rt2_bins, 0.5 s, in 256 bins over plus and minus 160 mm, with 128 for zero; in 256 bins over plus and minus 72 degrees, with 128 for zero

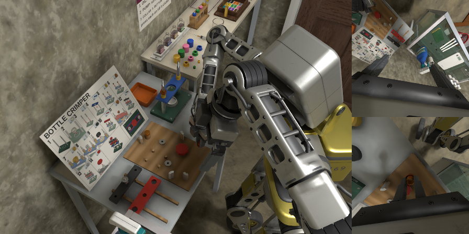R 271 -219 863, 1 0 -100, -48 88 0, 19. L 316 120 1349, 29 -1 -96, 0 100 -1, 110. Base. Camera 386 533 1953, -1 -63 -78, -100 3 0

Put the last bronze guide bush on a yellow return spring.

0 147 50 192 128 128 128 234 128 128 128 128 128 128 0 128 128 128
